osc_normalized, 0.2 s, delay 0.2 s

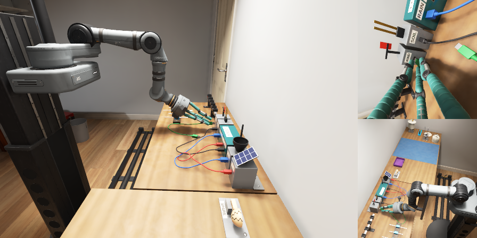R 691 160 61, 87 -1 -50, -26 -86 -43, 19. Base. Camera 578 -666 457, -4 90 -42, 100 5 -1

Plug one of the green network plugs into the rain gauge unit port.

[0.025, -0.001, -0.001, 0.000, 0.000, 0.000, 0.84, 0.000, 0.000, 0.000]
